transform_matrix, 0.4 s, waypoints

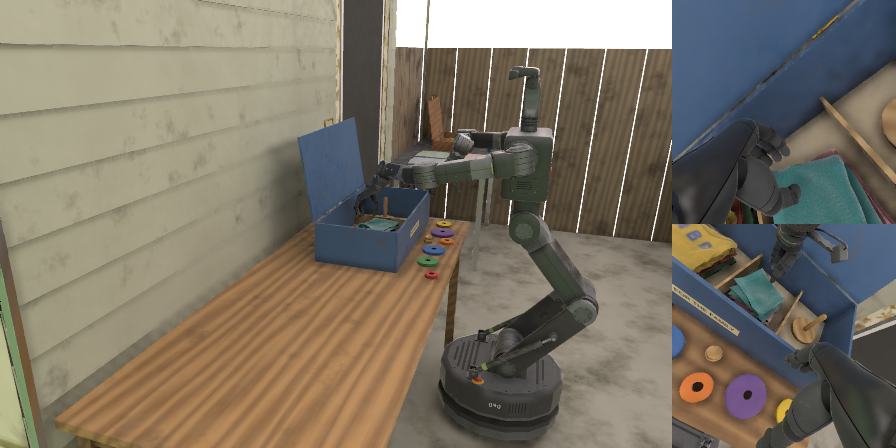R 318 -98 977, -21 0 -98, 98 1 -21, 96, tips 15 -12 123, 21 105 124, 4 107 126, -13 107 122, -28 104 102. L 628 33 884, -11 0 -99, -99 0 11, 39, tips 15 -20 124, 21 -74 125, 4 -74 125, -12 -74 122, -28 -76 109. Base. Camera -21 2176 1572, 33 -89 -31, -94 -35 1
right matrix: -0.008 0.978 -0.208 0.318 1.000 0.008 -0.003 -0.098 -0.001 -0.208 -0.978 0.977; gripper: 0.096; thumb: 0.015 -0.012 0.123; index: 0.021 0.105 0.124; middle: 0.004 0.107 0.126; ring: -0.013 0.107 0.122; little: -0.028 0.104 0.102
left matrix: 0.004 -0.994 -0.109 0.628 -1.000 -0.005 0.003 0.033 -0.003 0.109 -0.994 0.884; gripper: 0.039; thumb: 0.015 -0.020 0.124; index: 0.021 -0.074 0.125; middle: 0.004 -0.074 0.125; ring: -0.012 -0.074 0.122; little: -0.028 -0.076 0.109
base: 0.000 0.000 0.000

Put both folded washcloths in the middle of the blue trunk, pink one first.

right matrix: -0.006 0.981 -0.195 0.318 1.000 0.005 -0.001 -0.098 0.000 -0.195 -0.981 0.977; thumb: 0.015 -0.011 0.124; index: 0.021 0.106 0.124; ring: -0.013 0.107 0.121; little: -0.028 0.103 0.104
left matrix: 0.005 -0.995 -0.103 0.627 -1.000 -0.005 0.005 0.035 -0.005 0.103 -0.995 0.893; gripper: 0.040; ring: -0.012 -0.075 0.122
base: -0.001 0.000 0.000
